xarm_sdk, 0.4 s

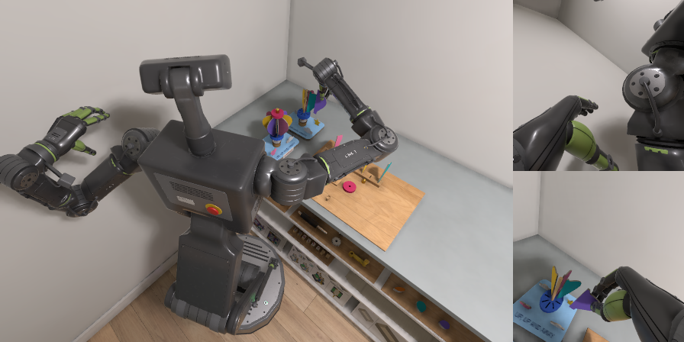R 584 -229 218, 10 10 -99, 93 -36 6, 0, tips 15 39 125, 24 55 125, 7 54 126, -10 41 63, -21 40 57. L 10 343 374, 69 14 -71, -73 17 -66, 96, tips 15 12 123, 21 -106 124, 4 -106 125, -13 -107 122, -28 -104 102. Base. Camera -345 -292 879, 57 23 -79, 33 -94 -4
right.set_servo_cartesian([584.2, -228.8, 218.2, 176.5, -7.7, 69.4])
right.set_gripper_position(2)
right.move_thumb(14.9, 39.2, 124.9)
right.move_index(23.7, 55.0, 125.2)
right.move_middle(6.9, 53.8, 126.1)
right.move_ring(-10.0, 40.5, 62.9)
right.move_little(-21.4, 39.7, 57.3)
left.set_servo_cartesian([9.7, 342.8, 373.7, -137.1, 12.9, -91.7])
left.set_gripper_position(850)
left.move_thumb(15.0, 12.0, 123.1)
left.move_index(21.1, -105.7, 124.2)
left.move_middle(4.0, -106.2, 125.3)
left.move_ring(-12.5, -106.9, 121.5)
left.move_little(-28.1, -104.4, 102.2)
base.move(0.0, 0.0, 0.0)

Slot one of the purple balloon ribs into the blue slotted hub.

right.set_servo_cartesian([602.2, -199.9, 203.9, 176.6, -7.4, 67.4])
right.set_gripper_position(3)
right.move_thumb(14.9, 42.5, 123.9)
right.move_index(23.4, 53.5, 124.7)
right.move_middle(6.6, 51.9, 125.1)
right.move_ring(-10.1, 40.6, 62.5)
right.move_little(-21.1, 39.7, 57.3)
left.set_servo_cartesian([10.6, 344.0, 373.3, -137.1, 12.9, -91.7])
